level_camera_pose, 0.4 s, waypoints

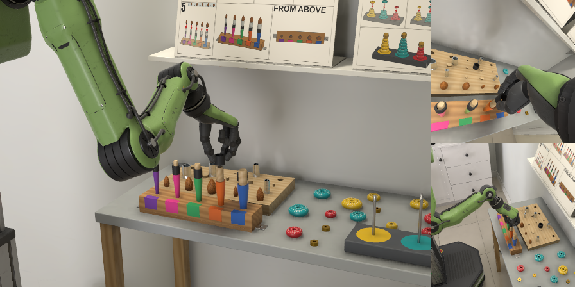R -10 544 1555, 0 100 1, 85 0 52, 16, tips 15 31 124, 24 61 126, 6 63 125, -10 43 56. Base. Camera 707, -1 31 95, 100 3 0
R497636639500600501585500552016t500500500i500500500m500500500r500500500 B500500500

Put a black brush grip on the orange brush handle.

R498639639500600500585500552002t501511497i499495499m500494498
